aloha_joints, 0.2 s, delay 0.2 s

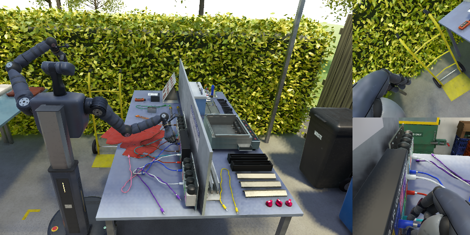R joints 25 23 75 85 -66 -93 111, 112 -756 127, -13 -55 -82, -97 22 0, 0, tips 11 41 122, 15 63 125, 6 44 65, -10 42 57, -22 41 52. L joints 129 33 -82 85 91 -99 52, 529 148 589, 0 0 -100, -100 0 0, 96, tips 15 12 123, 21 -106 124, 4 -106 125, -13 -107 122, -28 -104 102. Torso joints 760. Base. Camera -1353 -631 1081, 89 -7 -45, -6 -100 4
[2.254, 0.575, -1.439, 1.483, 1.589, -1.725, 0.912, 1.00, 0.015, 0.012, 0.123, 0.021, -0.106, 0.124, 0.004, -0.106, 0.125, -0.013, -0.107, 0.122, -0.028, -0.104, 0.102, 0.442, 0.405, 1.306, 1.483, -1.159, -1.615, 1.931, 0.00, 0.011, 0.041, 0.122, 0.015, 0.063, 0.125, 0.006, 0.044, 0.065, -0.010, 0.042, 0.057, -0.022, 0.041, 0.052, 0.760, 0.000, 0.000, 0.000]

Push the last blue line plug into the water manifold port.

[2.254, 0.559, -1.441, 1.472, 1.587, -1.725, 0.914, 1.00, 0.015, 0.012, 0.123, 0.021, -0.106, 0.124, 0.004, -0.106, 0.125, -0.013, -0.107, 0.122, -0.028, -0.104, 0.102, 0.455, 0.440, 1.300, 1.411, -1.159, -1.598, 1.966, 0.00, 0.019, 0.067, 0.108, 0.022, 0.029, 0.108, 0.006, 0.045, 0.063, -0.010, 0.043, 0.056, -0.022, 0.042, 0.051, 0.760, 0.000, 0.000, 0.000]
